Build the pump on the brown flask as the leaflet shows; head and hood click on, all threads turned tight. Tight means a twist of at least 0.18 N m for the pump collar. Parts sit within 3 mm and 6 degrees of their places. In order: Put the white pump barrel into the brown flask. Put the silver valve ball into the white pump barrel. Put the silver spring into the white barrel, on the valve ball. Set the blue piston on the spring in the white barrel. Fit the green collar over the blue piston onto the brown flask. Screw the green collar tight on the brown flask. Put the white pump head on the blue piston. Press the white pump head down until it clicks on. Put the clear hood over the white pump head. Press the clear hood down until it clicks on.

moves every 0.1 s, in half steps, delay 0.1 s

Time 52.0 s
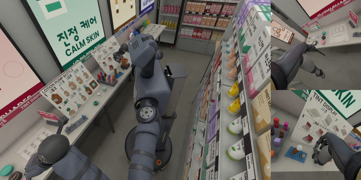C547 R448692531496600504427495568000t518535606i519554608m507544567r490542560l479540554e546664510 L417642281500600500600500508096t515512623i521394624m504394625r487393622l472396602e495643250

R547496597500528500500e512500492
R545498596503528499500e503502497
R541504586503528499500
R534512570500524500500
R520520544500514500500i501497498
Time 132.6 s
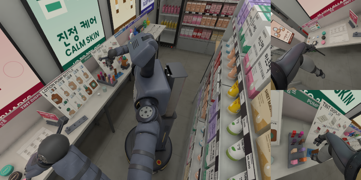C547 R430690498501600500448500585040t515520624i524574625m506574626r490540566l479539560e511646525 L417642281500600500600500508096t515512623i521394624m504394625r487393622l472396602e495643250

R452526401500512500500
R453530403500516500500
R454534406498520499500e346468445
R456540407498522499500
R455544409499524502500
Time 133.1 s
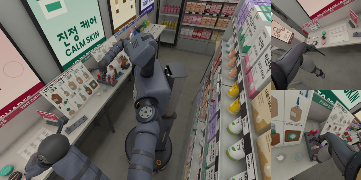C547 R417698473502600500461501592040t515520624i524574625m506574626r490540566l479539560e471636519 L417642281500600500600500508096t515512623i521394624m504394625r487393622l472396602e495643250

R457552409499524502500
R459554416500524500500e397504410
R465556427500522500500e416504415 Le503498499
R478550456499518502500e449512443
R494546483497514501500 Le507496498
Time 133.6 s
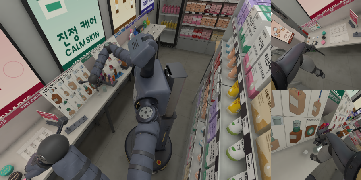C547 R406712451501600500481500598040t515520624i524574625m506574626r490540566l479539560e440637497 L416642281500600500600500508096t515512623i521394624m504394625r487393622l472396602e494643250

R501536498
R501528503500502500500
R500522500
R501520498500500500500
R500512500
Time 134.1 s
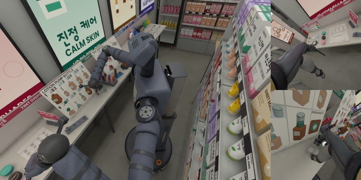C547 R406720450501600500486500599040t515520624i524574625m506574626r490540566l479539560e436641493 L416642281500600500600500508096t515512623i521394624m504394625r487393622l472396602e495643250

hold
hold
hold
hold
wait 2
R500506500500506500500t500503500i500497500m500497500
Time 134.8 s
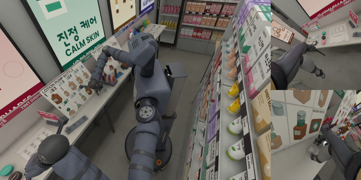C547 R406721450501600500486500599040t515520624i524574625m506574626r490540566l479539560e436642493 L417642281500600500600500508096t515512623i521394624m504394625r487393622l472396602e495643250

R497514501499510502500t500505500i499498500r500500499l500500499
R497524501499510502500t500502500i500498500l501500500
R497530501500508500500t500504499i500498499m500498499l500500499
R500528500t500499500i500499500m501500500l501500500
R500520500t500503500i500497500m500496500
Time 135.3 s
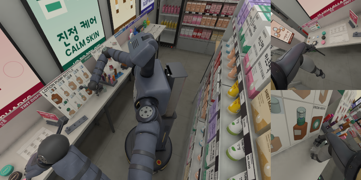C547 R406726450500600500493500600033t515523624i524571625m506571625r490540566l479539559e436645491 L417642281500600500600500508096t515512623i521394624m504394625r487393622l472396602e495643250

R500510500i500497501r500500501l500500501
Rt500504500i500496500m500495500
R500500500499502502500t500503500i500495500m500495500
Rt500503500i500495500m500495500
R500500500500502500500t500503500i500495500m500495500
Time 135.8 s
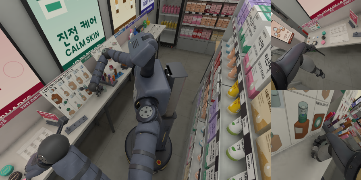C547 R406729450500600500494500600024t515527624i524567625m506565625r490540566l479539560e435646490 L417642281500600500600500508096t515512623i521394624m504394625r487393622l472396602e495643250

Rt500503500i500495500m500495500
Rt500503500i500495500m500497500
Rt500499500i500495500m500500499
Rt500501499i500499499m500498499
Rt500508498i499498498m500496498r500500499l500500499
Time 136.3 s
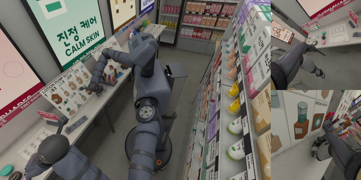C547 R406729450500600500495500600017t515528625i524560626m506561626r490540566l479539560e435647490 L417642281500600500600500508096t515512623i521394624m504394625r487393622l472396602e495643250

R502498501t501513497i499497498m500494498r500500497l501500497
R502480501t501510498i499497499m500496499
R500458500500496500500t501510498i499495499m500495498r500500497l501501497
R501430503500490500500m499494498r500500497l501500497
R502408505500486500500r500500497l500500498e516444521
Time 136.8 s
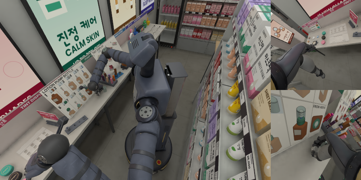C547 R406724450500600500493500600015t516530624i524560625m507561625r490540563l479539557e436644491 L416642281500600500600500508096t515512623i521394624m504394625r487393622l472396602e495643250

R505394510500486500500r500500497l500500498e521422523
R507394515500484500500t501512496i499494498m500494497r500500497l500500498e528428528 Le499500497
R516406536501484498500t501513496m500493497l500501498e547452545
R528424557501486498500t501514496i499493498r500501498l500501498e566470563
R539446579500484500500r500501498l500501498e589488576
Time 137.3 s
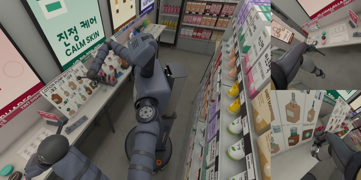C547 R408698454500600500480500598014t516530624i524560625m506559625r490540559l479540553e444628500 L416642281500600500600500508096t515512623i521394624m504394625r487393622l472396602e495643250

R544462589500480500500t500513496
R546476594500478500500
R546484594502480501500r499501499l500501499
R547490597502482501500
R547496597501482498500
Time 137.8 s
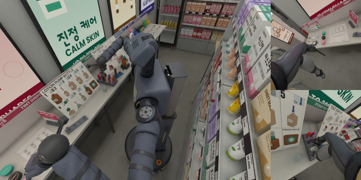C547 R419689477500600499463501593014t515531624i524560625m506560625r490541557l478541551e474632520 L417642281500600500600500508096t515512623i521394624m504394625r487393622l472396602e495643250

R547498597501482498500r500502499
R548498599502484501500
R549500597502484501500
R550500595500482500500e634564473
R550498595501480498500e618556465
